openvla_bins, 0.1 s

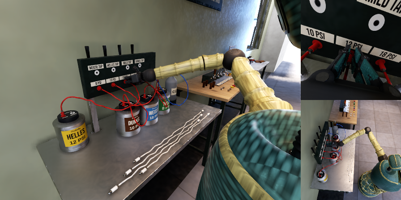R -167 -152 1094, -72 2 70, 66 -28 69, 14. Base. Camera 638, 0 -92 -39

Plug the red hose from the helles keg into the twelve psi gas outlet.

126 127 130 130 127 130 2 128 128 128
